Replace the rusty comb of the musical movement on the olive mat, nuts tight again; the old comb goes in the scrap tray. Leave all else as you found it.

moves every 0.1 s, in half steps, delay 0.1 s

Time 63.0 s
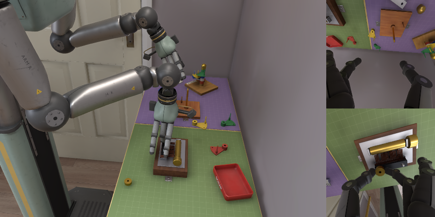C534 R503643421500600500485500401018t500480645i523587640m500516646r477588640e429589377 L515611481554584494510500599092t500556645i523398629m500446647r477398629e401588498

R498498499502394499500i500493504r500495503
R498498499502392499500i500494503r500498501
R498498499500392500500
R498498499500394500500r500499500
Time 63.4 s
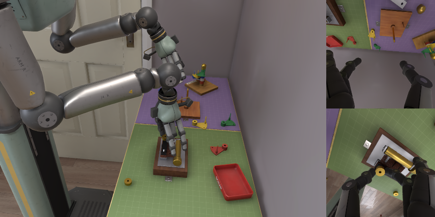C534 R503643422500600500560500420018t500480645i523580644m500516646r477583643e425590378 L515611481554584494510500599092t500556645i523398629m500446647r477398629e401588498

R498498499500392500500
R498498499500392500500i500499500r500498501
R498498499502394501500r500497501
R498498499502394501500
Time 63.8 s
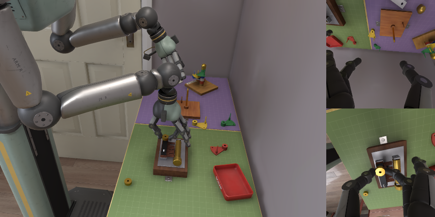C534 R503643422500600499599500488018t500480644i523578645m500516646r477582644e423590380 L515611481554584494510500599092t500556645i523398629m500446647r477398629e401588498

R498498499500392500500
R498498499500394500500r500498501
R498498499500396500500
R498498499500392500500
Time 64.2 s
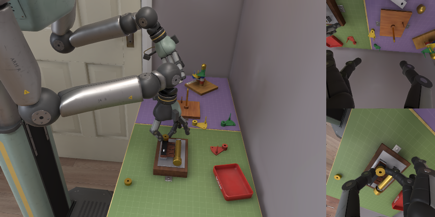C534 R503643422500600500578500563018t500481644i523578645m500516646r477579645e422590383 L515611481554584494510500599092t500556645i523398629m500446647r477398629e401588498

R498498499500392500500
R498498499501394502500
R498498499501396502500
R498498499502394499500e506496513
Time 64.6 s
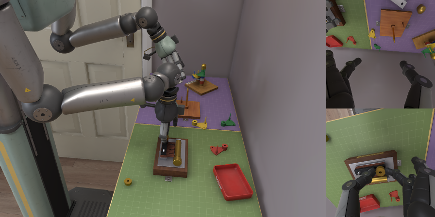C534 R503643422500600500509500600018t500481644i523578645m500517646r477578645e423589387 L515611481554584494510500599092t500556645i523398629m500446647r477398629e401588498

R498498499502394499500e503498503
R498498499500392500500e502500499
R498498499500392500500
R498498499500394500500e502500499
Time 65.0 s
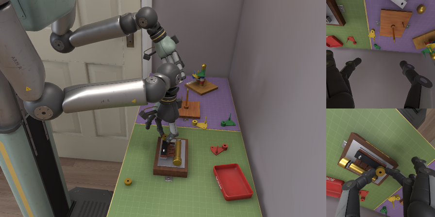C534 R503643421500600500435500576018t500481644i523578645m500517646r477578645e423589388 L515611481554584494510500599092t500556645i523398629m500446647r477398629e401588498

R498498499500394500500e498500494
R498498499501392498500
R498498499502396499500e500500500
R498498499500416500500
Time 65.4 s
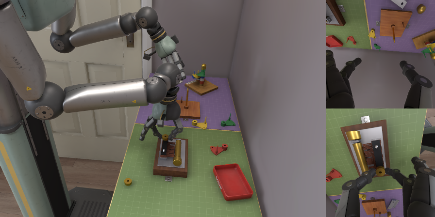C534 R503643421500600500400500506018t500481644i523578645m500517646r477578645e423589389 L515611481554584494510500599092t500556645i523398629m500446647r477398629e401588498

R498498499499440498500
R498498499500466500500e499500498
hold
Rt500508498m500488496
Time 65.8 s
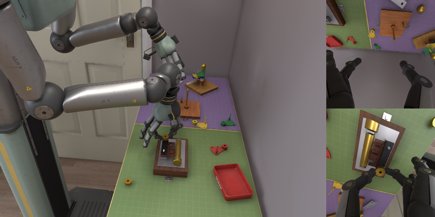C534 R503643421499600500405499468018t500481644i523578645m500517646r477578645e423589388 L515611481554584494510500599092t500556645i523398629m500446647r477398629e401588498

Rt500509497m500487495
Rt500507497m500489496
R498498499499504498500t500503499m500496499
R498498499499508498500t500500499m500501500
R498498499500508500500t500499500
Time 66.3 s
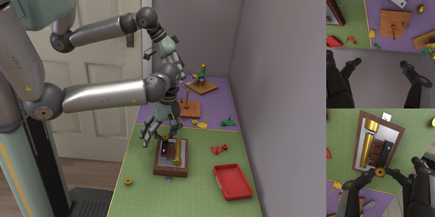C534 R503643421500600500404500470019t500480645i523578645m500517646r477578645e423589388 L515611481554584494510500599092t500556645i523398629m500446647r477398629e401588498

R498498501500514500500m500501500
R498498501500550500500m500501500
R498498499500590500500t500498500m500503500
R498500501500610500500
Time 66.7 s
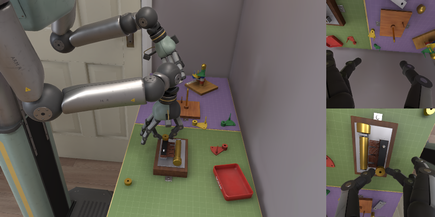C534 R503643421499600500400499498022t500478645i523578645m500518646r477578645e423589387 L515611481554584494510500599092t500556645i523398629m500446647r477398629e401588498

R498500501499610498500t500498500
R499498498499610498500i500509495m500502500r500509495
R499498498500612500500i500517491r500515491
R500498500500612500500t500499500i500517491r500517490
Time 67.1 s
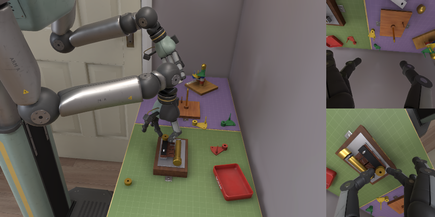C534 R503643421500600500431500572027t500476645i523582643m500521646r477582643e422590383 L515611481554584494510500599092t500556645i523398629m500446647r477398629e401588498

R500498500500612500500i500513492m500501500r500516490
R500498500500610500500i500509493r500511492
R498498499500612500500i500505496
R498500499500610500500i500504496r500504497
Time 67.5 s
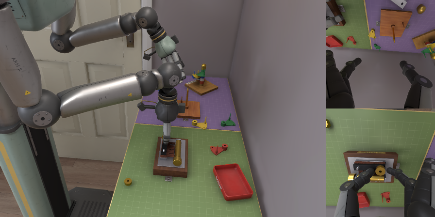C534 R503643422500600500508500600029t500476645i523599633m500522646r477600632e423590381 L515611481554584494510500599092t500556645i523398629m500446647r477398629e401588498

R498500499498610501500i500503497
R499498498498612501500
R499498498499610498500i500504496
R498500499499610498500r500501499
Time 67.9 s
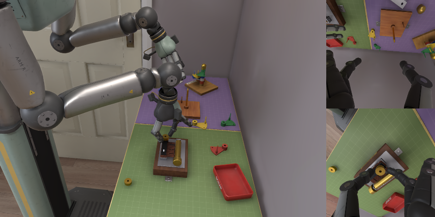C534 R503643422500600500579500561029t500476645i523599632m500522646r477602630e425590379 L515611481554584494510500599092t500556645i523398629m500446647r477398629e401588498

R498498499500610500500
R498498499500612500500
R498498499500612500500r500502498e530494496
R499498498500610500500
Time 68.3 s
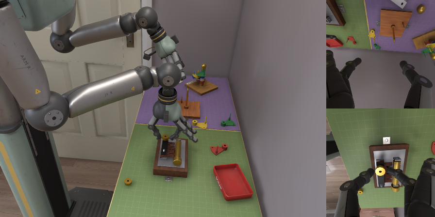C534 R503643421500600500598500483029t500476645i523599632m500522646r477601631e428589378 L515611481554584494510500599092t500556645i523398629m500446647r477398629e401588498

R498498499500610500500
R498498499500612500500
R498500499498612501500e520494499
R496500499498610501500e508496500
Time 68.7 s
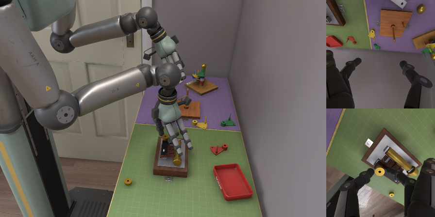C534 R503643421500600500554500416029t500476645i523599632m500522646r477601631e435588377 L515611481554584494510500599092t500556645i523398629m500446647r477398629e401588498

R496498499500612500500e504498499
R498498499499612498500e500500500
R498498499500610500500e498500501
R498498499500610500500e501500502
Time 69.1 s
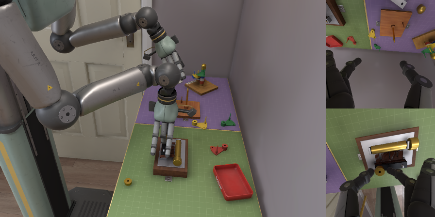C534 R503643421500600500473500404029t500476645i523599632m500522646r477601631e436587377 L515611481554584494510500599092t500556645i523398629m500446647r477398629e401588498

R498498501500610500500e501500502
R498498501499610498500e501500502
R498498501499602498500t500501500i500503497r500502498e501500502
R498500499500562500500t500505500m500496500
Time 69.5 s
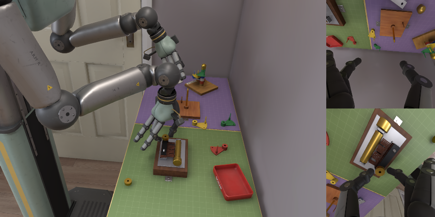C534 R503643422500600500411500454029t500476645i523599632m500522646r477601631e435587377 L515610481554584494510500599092t500556645i523398629m500446647r477398629e401588498

R498500499500518500500
R498498501500496500500t500505500r500502498
R498498501500492500500t500501500m500499500
R498498499500488500500t500504499i500503497m500495499r500501499
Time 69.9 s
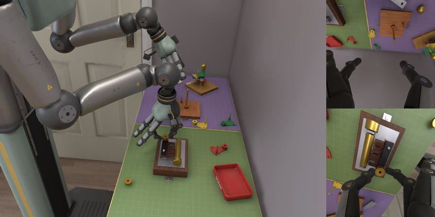C534 R503643422500600500405500468022t500479645i523598633m500519646r477600631e436587377 L515611481554584494510500599092t500556645i523398629m500446647r477398629e401588498

R498498499500478500500t500507497i500499500m500490496r500498502
R498498499500446500500t500505498i500496503m500494498r500494504
R498498499500412500500t500507498i500495504m500493498r500493505
R498498499500398500500t500507498i500497502m500492498r500494505
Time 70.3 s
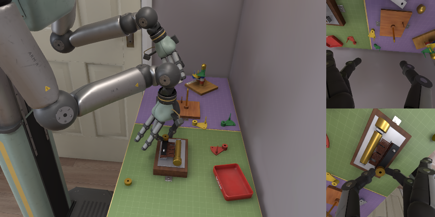C534 R503643422500600500419500441019t500480645i523593637m500517645r477596635e434588377 L515611481554584494510500599092t500556645i523398629m500446647r477398629e401588498

R498498499502394499500t500508497i500498501m500491497r500493504
R498498499502394499500t500509497i500498501m500489496r500493504
R498498499500392500500t500510497i500496503m500488496r500493504
R498498499500392500500t500511496i500494503m500487495r500493504
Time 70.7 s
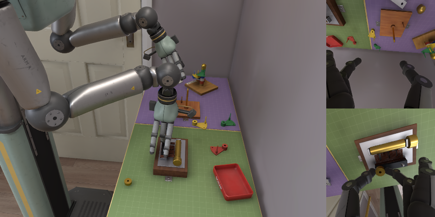C534 R503643422500600500485500401019t500480645i523590639m500516646r477587640e429589377 L515611481554584494510500599092t500556645i523398629m500446647r477398629e400588498

R498498499500394500500i500496502r500493504
R498498499500394500500i500499501r500494503
R498498499502394499500i500497502m500487495r500496502
R498498499502394501500
